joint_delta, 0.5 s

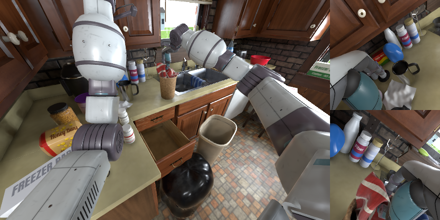R joints 107 55 -62 76 58 -71 27, 918 -495 1164, 11 -6 -99, 98 -16 11, 0, tips 26 47 149, 29 77 152, 6 57 152. L joints 94 -23 -13 79 -14 -115 18, 820 -145 1272, 0 0 -100, -100 0 0, 119, tips 21 13 152, 30 -130 154, 6 -130 154. Torso joints 459. Camera 201 -45 1429, 67 -41 -62, -52 -86 0

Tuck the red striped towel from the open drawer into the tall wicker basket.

R469505487493529514503500t498507497i500497500m500495498 L500500500499500500500500
